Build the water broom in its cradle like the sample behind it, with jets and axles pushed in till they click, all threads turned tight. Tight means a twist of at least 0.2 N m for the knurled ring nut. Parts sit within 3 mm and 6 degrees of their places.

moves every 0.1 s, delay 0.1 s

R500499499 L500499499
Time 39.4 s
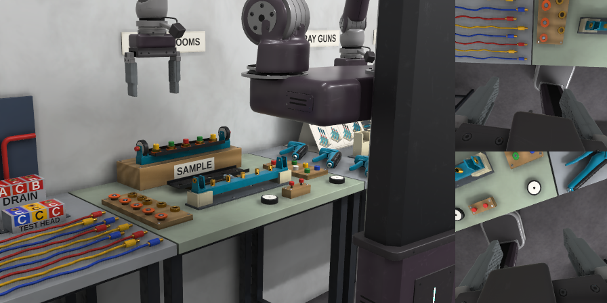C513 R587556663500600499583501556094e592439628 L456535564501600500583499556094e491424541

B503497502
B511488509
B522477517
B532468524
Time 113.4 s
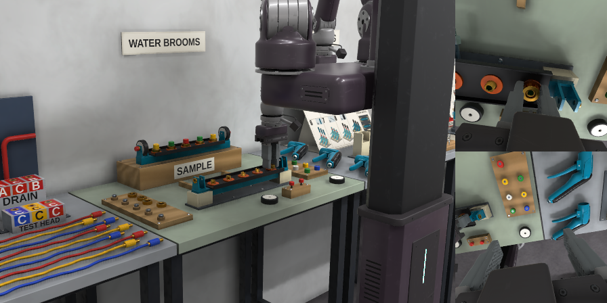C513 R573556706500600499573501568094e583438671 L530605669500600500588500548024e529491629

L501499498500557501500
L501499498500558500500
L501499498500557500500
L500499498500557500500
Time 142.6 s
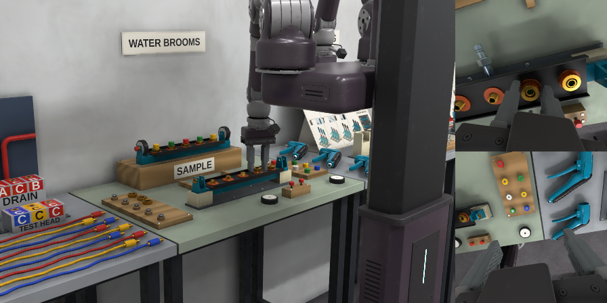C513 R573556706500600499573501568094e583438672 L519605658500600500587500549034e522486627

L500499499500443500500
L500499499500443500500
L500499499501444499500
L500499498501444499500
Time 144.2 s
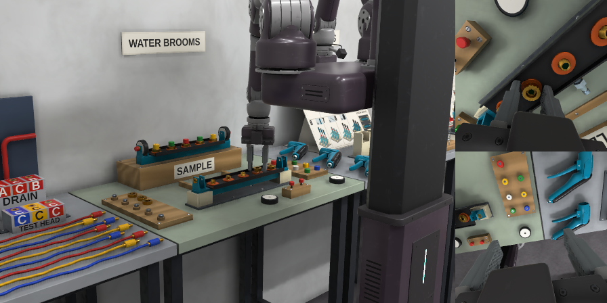C513 R573556706500600499573501568094e583438672 L519605658500600500401500517024e522485627

hold
hold
hold
L500499498500523500500
L500500498500546500500
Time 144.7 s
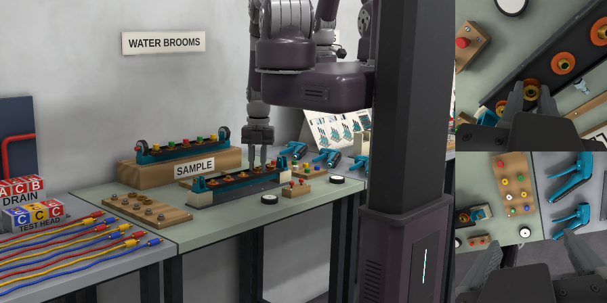C513 R573556706500600499573501568094e583438672 L519605658500600500404500529024e522485627

L500500498500555501500
L500499498500556501500
L500499499500557501500
L500500499500557501500
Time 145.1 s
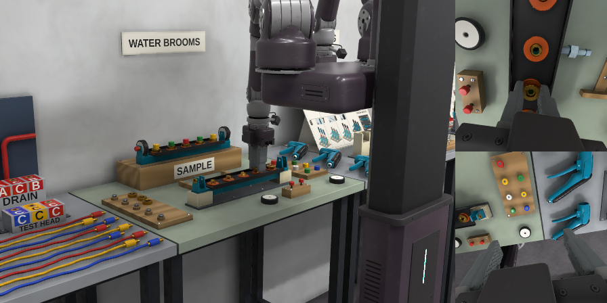C513 R573556706500600499573501568094e583438672 L519605658500600500455500589024e522485627

L500499499500556501500
Re500500501 L500499499500556500500e500502497
L500499499500557500500
L500499499500557501500
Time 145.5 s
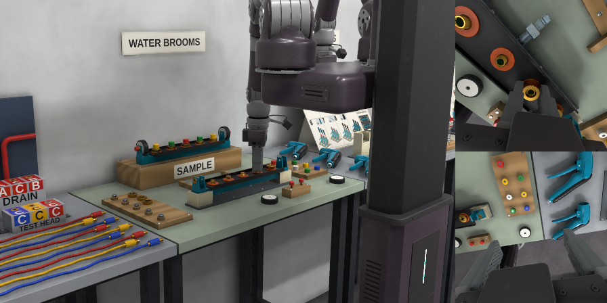C513 R573556706500600499573501568094e583438672 L519605658500600500534500594024e522486627

L500499499501556501500
L500499499500557501500
L500499499500556501500
L500499499500556501500
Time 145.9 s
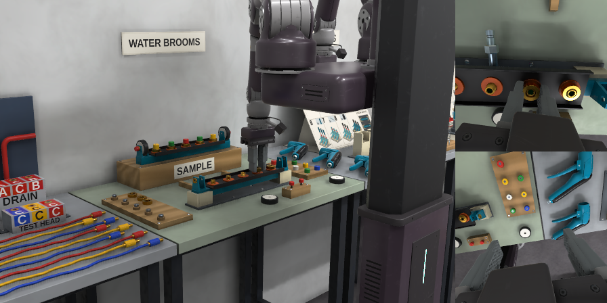C513 R573556706500600499573501568094e583438672 L519605658500600500592500539024e522486627

L500499499500556501500
L500499499500557501500
L501499499500557501500
L501499499500556501500
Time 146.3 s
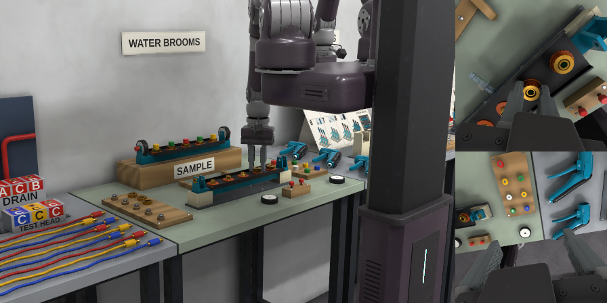C513 R573556706500600499573501568094e583438672 L519605658501600500592500460024e522486627

L501499499500556501500
L501499499501557501500
L501499499501557501500
L501499499500556501500
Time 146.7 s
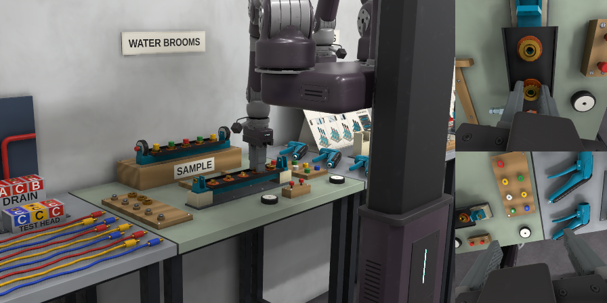C513 R573556706500600499573501568094e583438672 L519605658500600500533500406024e522486627

L501499499500556501500
L501499499500557500500
L501499499500557500500
L501499499501557500500
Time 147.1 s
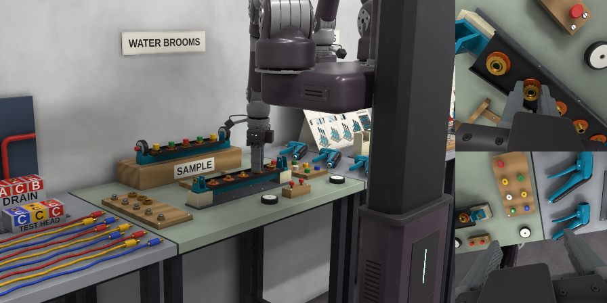C513 R573556706500600499573501568094e583438672 L519605658500600500454500411024e522486627

L501499499501557500500
L501499499500552501500
L501499499500533500500
L501499498501510500510
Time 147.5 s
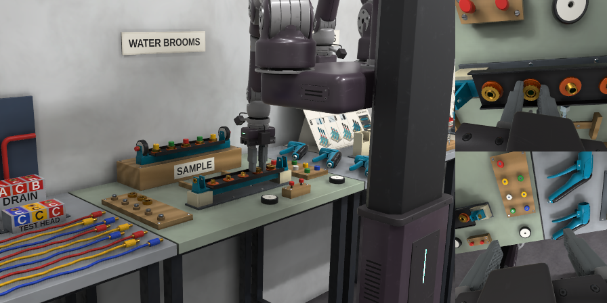C513 R573556706500600499573501568094e583438672 L519605658500600500408500460024e522486627

L501499498501480500500
L501499498500457499500
L500499499500445499500
L499499499500443499500
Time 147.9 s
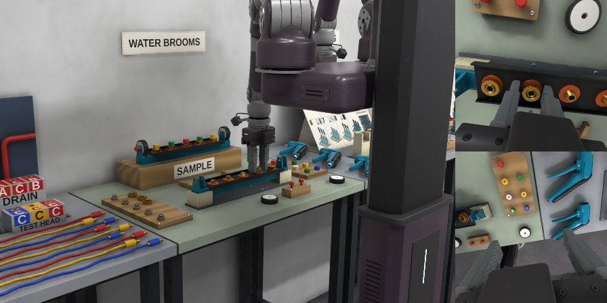C513 R573556706500600499573501568094e583438672 L520605658500600500438500422034e522486627

L499499499500444499500
L500499498500444499500
L500500498500443500500
L500499499500443500500
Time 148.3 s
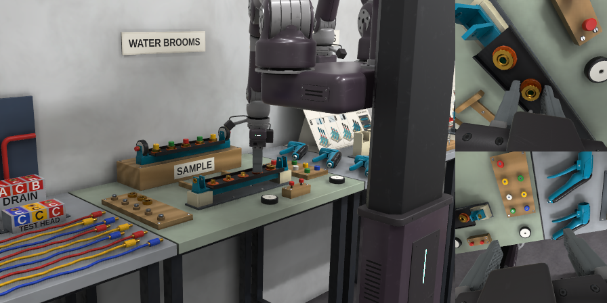C513 R573556706500600499573501568094e583438672 L519605658500600500514500401034e522486627

L500499499500443499500
L500499499500443499500
L500499499500444499500
L500499499500444499500
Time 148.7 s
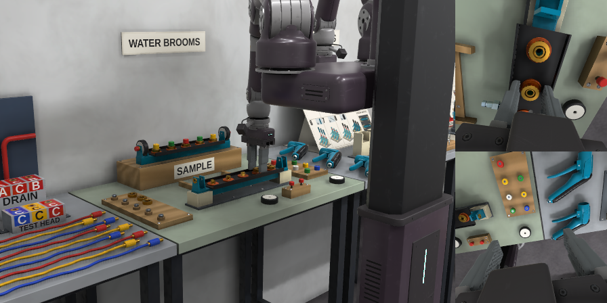C513 R573556706500600499573501568094e583438672 L519605658500600500582500443034e522486627

L500499498500443500500
L500499498500443500500
L500499499501443499500
L500500499501443499500
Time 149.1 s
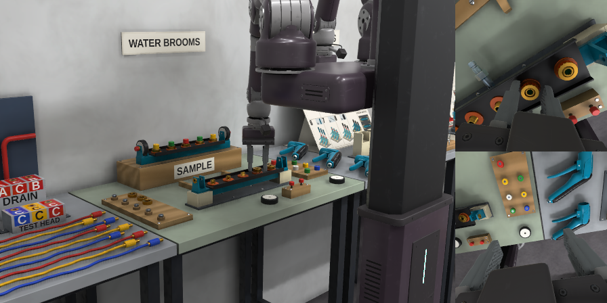C513 R573556706500600499573501568094e583438672 L519605658500600500598500521034e522486627

L500500498500444499500
L500499499500444499500
L500499499500443499500
L500499498500443499500
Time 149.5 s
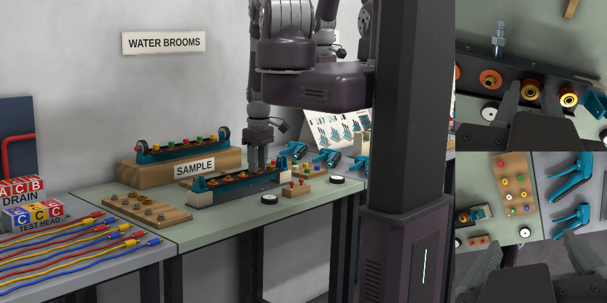C513 R573556706500600499573501568094e583438672 L519605658500600500552500586034e522486627

L500499498500443500500
L500499499500444500500
L500499499500444499500
L500499499501444499500
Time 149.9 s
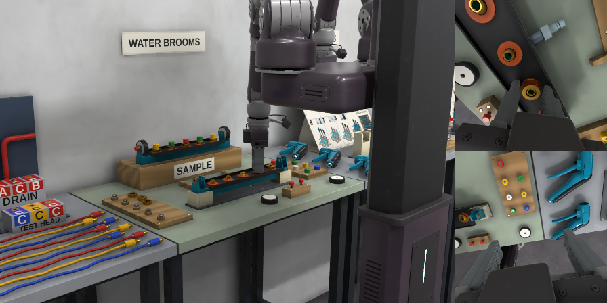C513 R573556706500600499573501568094e583438672 L519605658500600500473500596033e522486627

L500499499501443500500
L500499498500443500500
L500499498500443499500
L500499499500447499500
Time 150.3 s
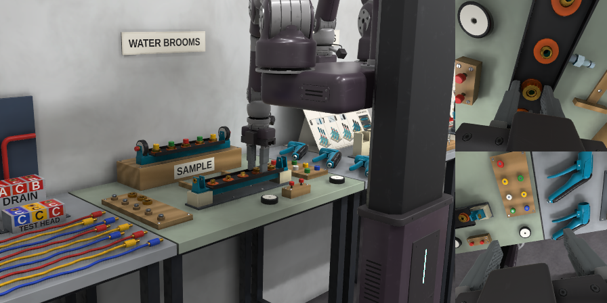C513 R573556706500600499573501568094e583438672 L519605658500600500411500546033e522486627

L500499499500466500500
hold
L500499499501498500500
L500499499501500500482
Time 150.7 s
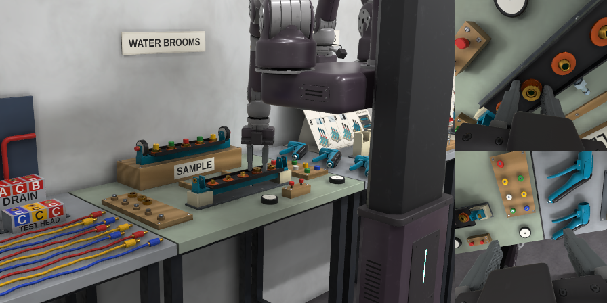C513 R573556706500600499573501568094e583438672 L519605658500600500402500518034e522486627

hold
hold
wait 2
L501500498500500500500
hold
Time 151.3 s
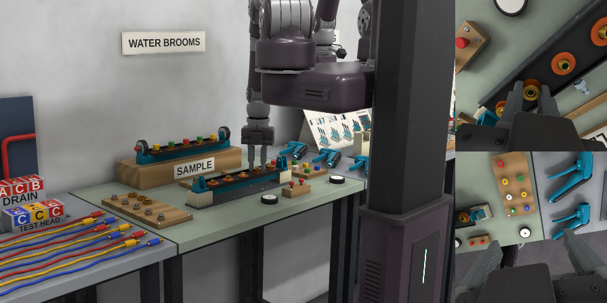C513 R573556706500600499573501568094e583438672 L519605658500600501402500517025e522486627

hold
L501500498500523500500
L501500498500545500500
L501500498500556501500
L501500498500557501500
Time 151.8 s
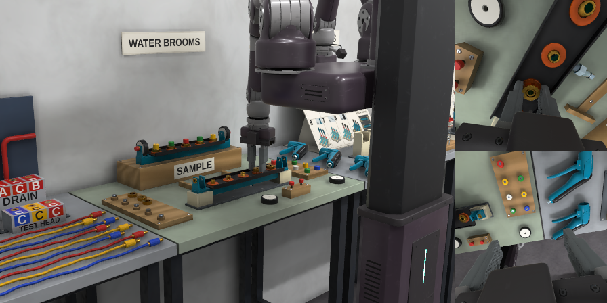C513 R573556706500600499573501568094e583438672 L519605658500600501422500563025e522486627

L501500499500558501500
L501500499499557500500
L500500499500557500500
L500500498500557501500
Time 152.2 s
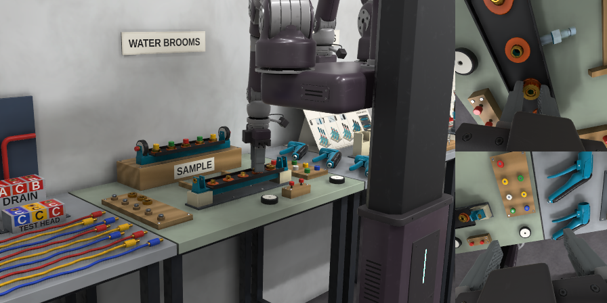C513 R573556706500600499573501568094e583438672 L519605658500600500494500600024e522486627

Re499501501 L500500498500556501500e501502497
L500500499500556501500
L500499499500557500500
L500499499500557501500
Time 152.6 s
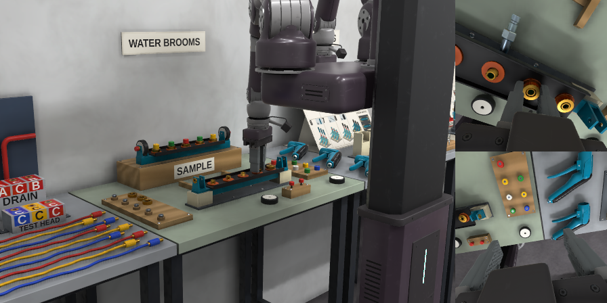C513 R573556706500600499573501568094e583438672 L519605658500600500569500573024e522486627

L500499499500556501500
L500499499500556501500
L500499499500557501500
L500499499500557501500
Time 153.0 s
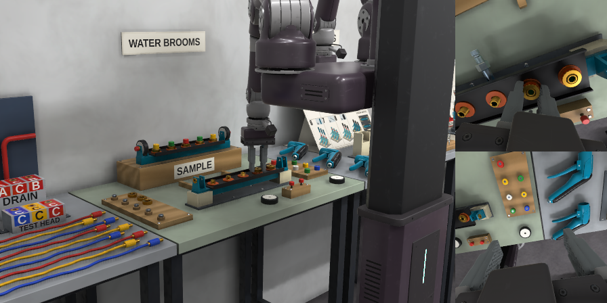C513 R573556706500600499573501568094e583438672 L519605658501600500600499500024e522486627

L501499500500557501500
L501499500500557501490
L501499500500556501500
L501499499501556501500
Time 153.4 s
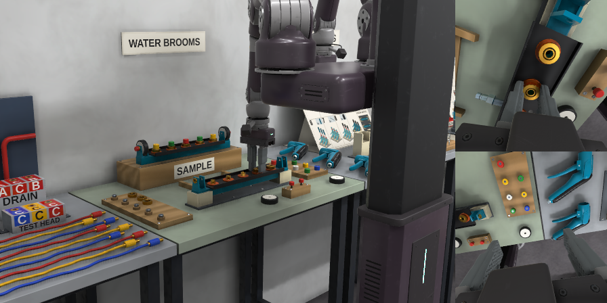C513 R573556706500600499573501568094e583438672 L519605658500600500568500427024e522486627

L501499499501557501500
L501499499500557501500
L501499499500557500500
L501499499500556500500
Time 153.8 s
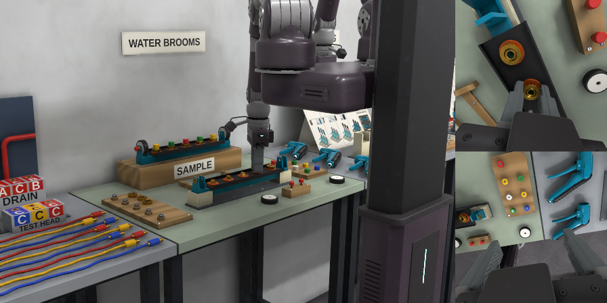C513 R573556706500600499573501568094e583438672 L519605658500600500494500400024e522486627

L501499499500557500500
L501499499500557500500
L501499498501557500500
L501499498501553500500
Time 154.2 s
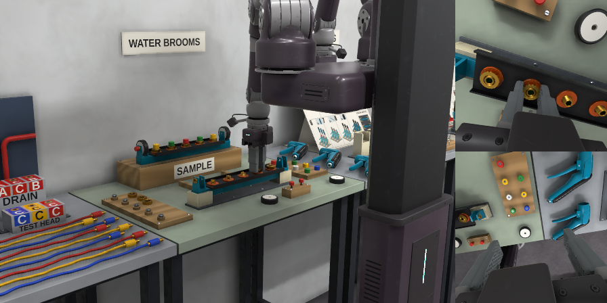C513 R573556706500600499573501568094e583438672 L519605658500600500423500437024e522486627

L501499498500534500500
L501499498500510500510
L501499498500481500500
L500499499500459500500
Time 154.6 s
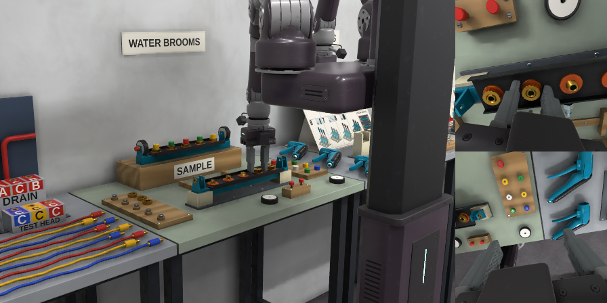C513 R573556706500600499573501568094e583438672 L519605658500600500412500452034e522486627

L500499499500449499500
L500499499501447499500
L500499499501447499500
L500500498500448500500
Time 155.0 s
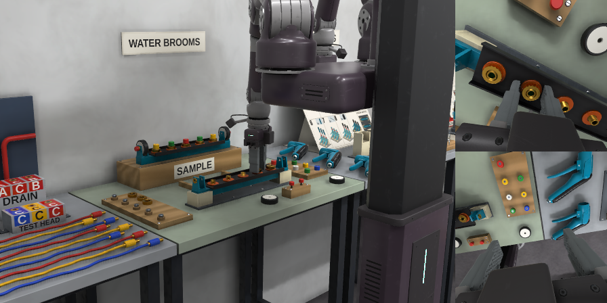C513 R573556706500600499573501568094e583438672 L519605658500600501468501405034e522486627

L500499498500447500500
L500499499500447499500
L500499499500448499500
L500500499500448499500
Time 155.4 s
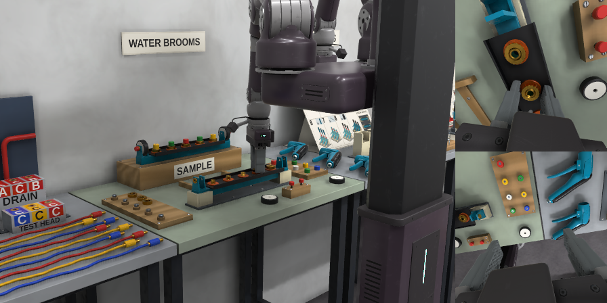C513 R573556706500600499573501568094e583438672 L519605658500600500542500409034e522486627

L500499499500447499500
L500499499500446500500
L500499498500447500500
L500499498500447499500
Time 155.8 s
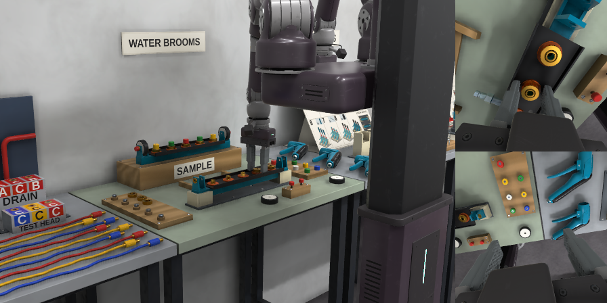C513 R573556706500600499573501568094e583438672 L519605658500600500593500464033e522486627

L500499499501447499500
L500499499501447499500
L500499499500447499500
L500499499500447499500
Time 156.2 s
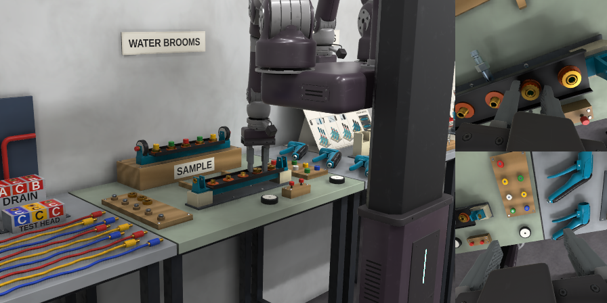C513 R573556706500600499573501568094e583438672 L519605658500600500592500539034e522486627

L500499499500448499500
L500499498500447499500
L500499498500448500500
L500500499500448500500
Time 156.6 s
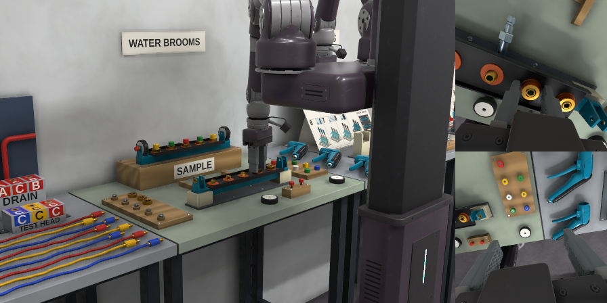C513 R573556706500600499573501568094e583438672 L519605658500600500540500592034e522486627

L500500499500447499500
L500499499501450499500
L500499499501469500500
L500499498500488500500
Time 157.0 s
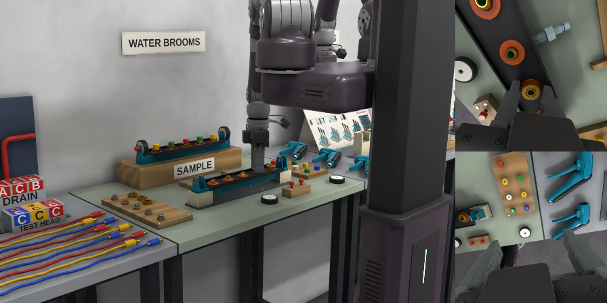C513 R573556706500600499573501568094e583438672 L519605658500600500477500597033e522486627

hold
L500499498500500500490
L500499498500500500490
L500499498500500500490
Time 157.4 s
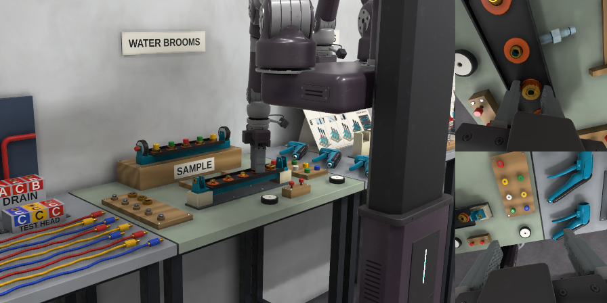C513 R573556706500600499573501568094e583438672 L519606658500600500475500597025e522486627

L500499499500500500490
hold
hold
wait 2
L500499499500521500500
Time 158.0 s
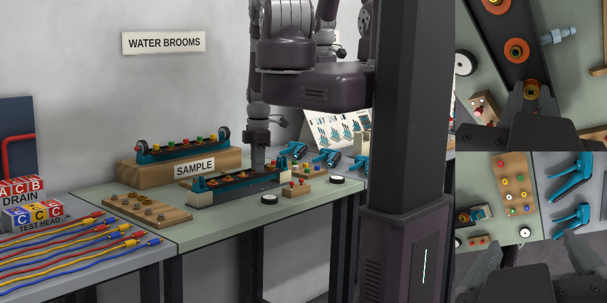C513 R573556706500600499573501568094e583438672 L519606658500600500475500597025e522486627

L500499499500543501500
L500499499500553501500
L500499499500553501500
L500499499500553500500
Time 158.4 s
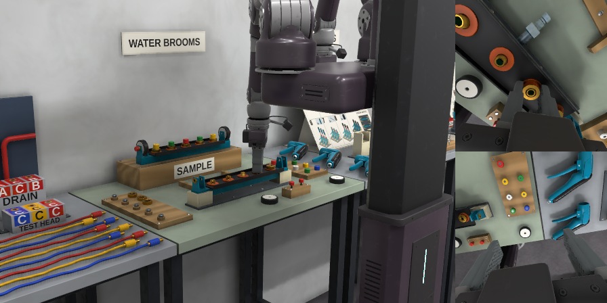C513 R573556706500600499573501568094e583438672 L519606658500600500533500595025e522486627

L500499499500553500500
L500499499500553501500
L500499499500553501500
L500499499500553501500
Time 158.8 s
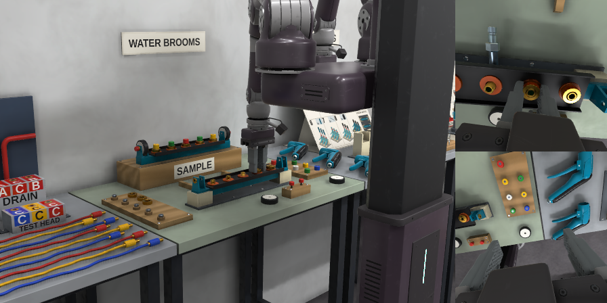C513 R573556706500600499573501568094e583438672 L519606658500600500589500545024e522486627

L500499499500553501500
Re501500501 L501499499500553501500e501502497
L501499499500551501500
L501499499500538501500
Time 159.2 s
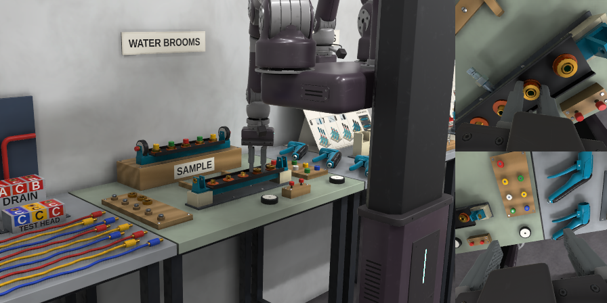C513 R573556706500600499573501568094e583438672 L519606658500600500596500471024e522487627

L501499499500523500500
L501499499500516500500
L500499499500498500500
hold
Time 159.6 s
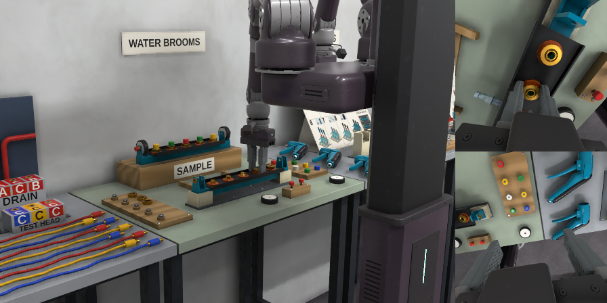C513 R573556706500600499573501568094e583438672 L519606658500600500582500443024e522487627

hold
hold
hold
L500499498500506500500
L500499498500512500500
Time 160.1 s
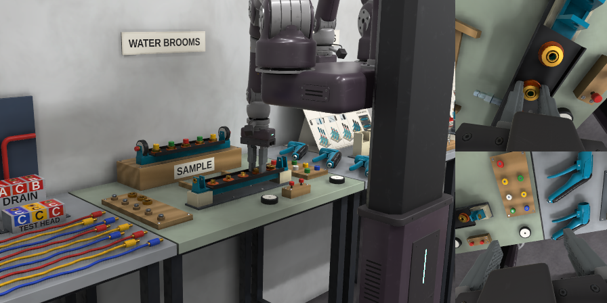C513 R573556706500600499573501568094e583438672 L519606658500600500585500448024e522487627

L500499498500511500500
hold
hold
hold
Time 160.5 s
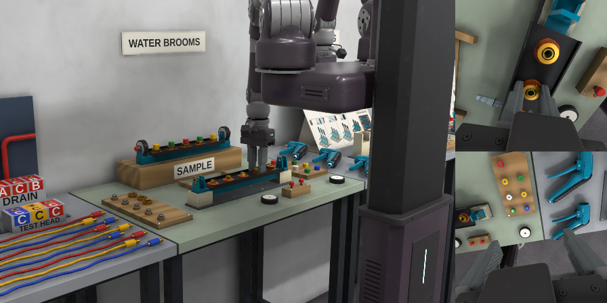C513 R573556706500600499573501568094e583438672 L519606658500600500580500440025e522487627

hold
L500499499500502500510
L500499499500502500509
hold
hold
